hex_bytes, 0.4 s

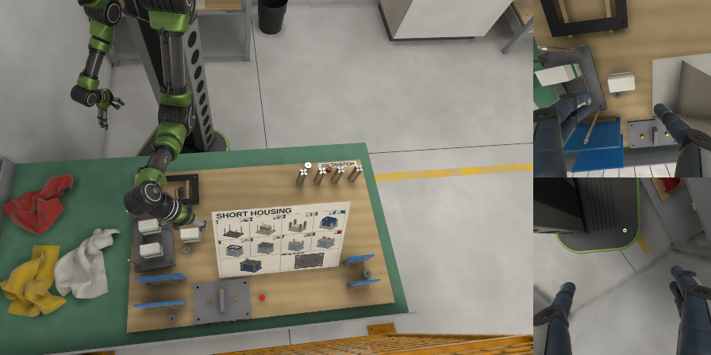R -637 1398 938, 0 100 0, -41 0 -91, 126, tips 0 -75 146, 12 74 147, -12 74 147. L -188 1061 301, 1 100 -1, 100 -1 -10, 88, tips 0 53 146, 12 -52 147, -12 -52 146. Base. Camera 2075, 6 91 41, 100 -7 0

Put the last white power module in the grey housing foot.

80080080080080080000080080080080080080080080080081D7D6A4C8127FF6734CB800800800800800800800800800800800800
